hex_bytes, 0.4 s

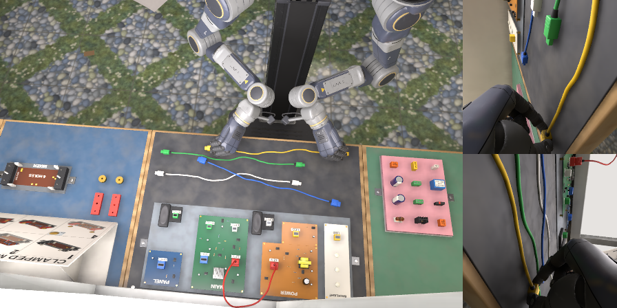R -74 1079 469, -74 67 4, -5 0 -100, 3, tips 15 33 124, 16 57 126, 6 44 71, -10 40 63, -21 39 56. L 336 1078 448, 74 67 -4, 5 1 100, 3, tips 15 -32 124, 17 -57 125, 6 -44 71, -10 -41 63, -21 -39 57. Base. Camera 1092, -1 92 38, 100 1 0

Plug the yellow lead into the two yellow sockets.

763804769800800800FFF80080E7FF8008008008018017D88017FF7D97FA7FE7E875F7FB773800800800FFF8008008008008008008077FE7C68018027D88047F77DE800800800
